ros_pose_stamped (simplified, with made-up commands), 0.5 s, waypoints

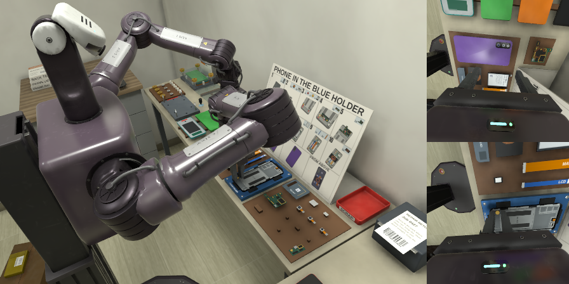R 422 19 34, 0 0 -100, 100 0 0, 13. L 527 223 96, -1 0 -100, 100 0 -1, 81. Base. Camera 75 -651 723, 31 75 -58, 88 -45 -11
right_pose: {position: {x: 0.4217, y: 0.0189, z: 0.0336}, orientation: {x: 0.707, y: 0.707, z: 0.002, w: 0.000}}
right_gripper: {position: 0.0134}
left_pose: {position: {x: 0.5272, y: 0.2231, z: 0.0963}, orientation: {x: -0.708, y: -0.707, z: 0.002, w: 0.002}}
left_gripper: {position: 0.0810}
base: {forward: 0.0000, left: 0.0000, turn_left: 0.000}

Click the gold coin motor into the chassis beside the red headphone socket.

right_pose: {position: {x: 0.4311, y: 0.0171, z: 0.0327}, orientation: {x: 0.708, y: 0.706, z: -0.002, w: 0.003}}
left_pose: {position: {x: 0.5271, y: 0.2231, z: 0.0963}, orientation: {x: -0.704, y: -0.710, z: 0.000, w: 0.002}}
base: {forward: 0.0006, left: -0.0007, turn_left: 0.000}
